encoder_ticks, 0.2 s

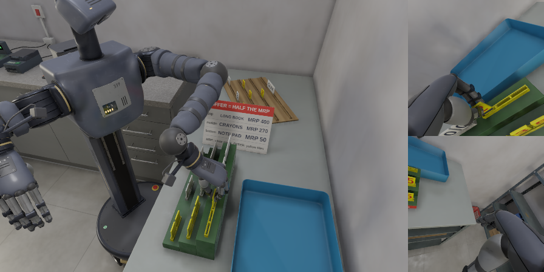R joints 116 94 -81 137 85 -93 52, 369 -360 1154, 0 0 -100, 98 -17 0, 96, tips 15 -12 123, 21 106 124, 4 106 125, -13 107 122, -28 104 102. L joints 98 6 -100 80 62 -93 102, 606 -3 1023, 1 6 -100, -88 -47 -4, 0, tips 14 -40 125, 24 -54 125, 7 -54 126, -10 -43 56, -22 -42 51. Torso joints 712. Base. Camera 884 -344 1641, -51 55 -66, 74 67 -1
3363,3113,1132,3610,3014,994,2636,96,15,-12,123,21,106,124,4,106,125,-13,107,122,-28,104,102,3161,2114,908,2963,2748,988,3206,0,14,-40,125,24,-54,125,7,-54,126,-10,-43,56,-22,-42,51,712,0,0,2048

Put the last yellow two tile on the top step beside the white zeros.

3363,3114,1132,3610,3014,995,2636,96,15,-12,123,21,106,124,4,106,125,-13,107,122,-28,104,102,3155,2112,906,2962,2743,991,3209,0,15,-55,120,22,-47,122,5,-46,121,-10,-43,56,-21,-41,51,712,0,0,2048
